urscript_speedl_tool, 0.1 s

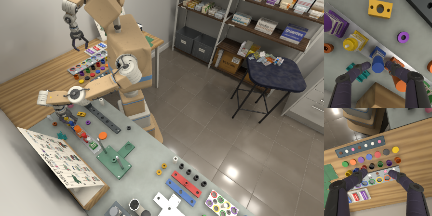R -609 780 1166, 0 100 0, -84 0 -54, 44, tips 0 -31 146, 0 30 146. L -596 994 603, 0 100 0, 100 0 1, 31, tips 0 24 146, 0 -24 146. Base. Camera 1081, 3 80 60, 100 -4 0

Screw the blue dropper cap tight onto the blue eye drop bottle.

speedl(in_tool([0.000, 0.000, 0.000, 0.00, 0.00, 0.00]), a=5) # right
rq_move(166) # right
set_thumb([0.000, 0.000, 0.000]) # right
set_index([0.000, 0.000, 0.000]) # right
speedl(in_tool([-0.001, -0.002, 0.009, 0.00, 0.00, 0.00]), a=5) # left
rq_move(206) # left
set_thumb([0.000, -0.020, 0.000]) # left
set_index([0.000, 0.020, 0.000]) # left
set_base([0.000, 0.000, 0.00])
